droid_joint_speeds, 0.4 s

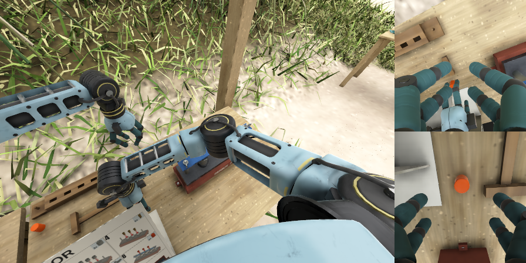R joints 70 -8 -101 80 -109 80 -99, 346 125 84, 1 -1 -100, 98 17 0, 81, tips 19 -48 131, 19 49 131, -19 48 131, -19 -48 131. L joints 99 26 -102 87 -81 83 -41, 506 84 249, 0 0 -100, -19 -98 0, 21, tips 18 19 131, 19 -18 131, -19 -18 131, -19 18 131. Torso joints 779. Base. Camera 126 -27 674, 59 -23 -77, -36 -93 0

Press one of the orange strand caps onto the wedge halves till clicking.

[0.00, 0.01, -0.01, 0.01, 0.00, -0.02, -0.03, 0.28, 0.000, 0.000, 0.000, 0.000, 0.000, 0.000, 0.000, 0.000, 0.000, 0.000, 0.000, 0.000, 0.00, 0.00, 0.00, 0.00, 0.00, 0.00, 0.00, 0.82, 0.000, 0.000, 0.000, 0.000, 0.000, 0.000, 0.000, 0.000, 0.000, 0.000, 0.000, 0.000, 0.000, 0.000, 0.000, 0.000]
